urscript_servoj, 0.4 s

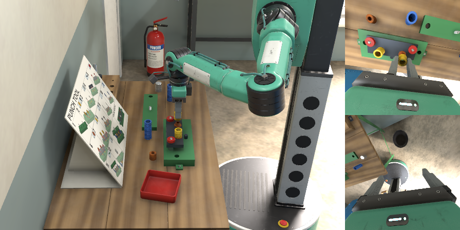R joints 113 54 -92 118 -71 98 -115, 477 -241 337, 0 0 -100, 0 -100 0, 110. L joints 40 84 -50 131 79 -85 56, 389 395 112, 0 0 -100, 17 -99 0, 24. Torso joints 652. Base. Camera 233 1751 962, 11 -84 -53, -99 -14 2
servoj([1.9635, 0.9509, -1.6063, 2.0565, -1.2344, 1.7122, -2.0156]) # right
rq_move(0) # right
servoj([0.6939, 1.4612, -0.8799, 2.2906, 1.3846, -1.4887, 0.9735]) # left
rq_move(200) # left
set_torso([0.652])
set_base([0.000, 0.000, 0.0000])

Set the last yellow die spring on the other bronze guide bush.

servoj([1.9638, 0.9510, -1.6063, 2.0573, -1.2346, 1.7124, -2.0150]) # right
servoj([0.6803, 1.4674, -0.8895, 2.2898, 1.3723, -1.4710, 0.9712]) # left
rq_move(255) # left
set_base([0.000, 0.000, 0.0006])
